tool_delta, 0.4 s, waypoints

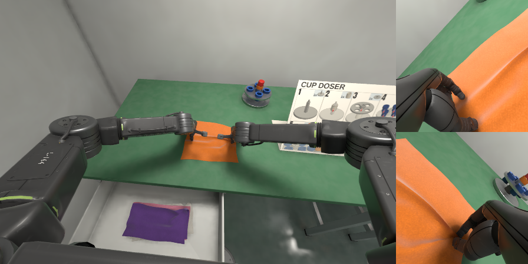R 159 577 425, -1 100 -1, 16 1 99, 0, tips 14 35 102, 14 48 104, 6 38 53, -8 35 47, -18 35 43. L -24 571 455, 0 100 -1, -17 -1 -99, 22, tips 13 -16 105, 13 -64 106, 5 -37 59, -8 -33 53, -18 -33 47. Base. Head 5 50. Camera 1440, 0 77 64, 100 0 0

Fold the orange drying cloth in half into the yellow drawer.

R500500492t501512495i503486494m500500500r500500500l500499500 L500500489500500500510t500507500i500495500m500500503r500500503l500500502 B500500500
